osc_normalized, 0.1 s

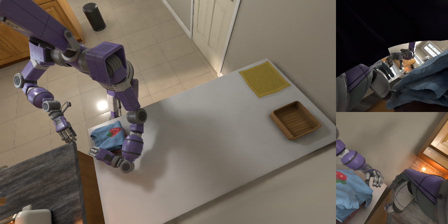R 405 24 965, 35 47 -81, 48 66 59, 47, tips 15 16 124, 21 78 125, 4 78 125, -13 78 122. L 425 161 897, -2 -87 -50, 2 50 -87, 42, tips 15 -18 125, 21 -75 125, 4 -75 125, -13 -76 121. Base. Camera 487 727 1833, -41 -24 -88, -35 93 -9

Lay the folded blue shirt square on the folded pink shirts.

[0.000, 0.000, 0.000, 0.000, 0.000, 0.000, 0.03, 0.000, 0.000, 0.000, 0.000, 0.000, 0.000, 0.000, 0.000, 0.000, 0.000, 0.000, 0.000, 0.000, -0.011, 0.004, 0.000, 0.000, 0.000, 0.12, 0.000, 0.000, 0.000, 0.000, 0.000, 0.000, 0.000, 0.000, 0.000, 0.000, 0.000, 0.000, 0.000, 0.000, 0.000]
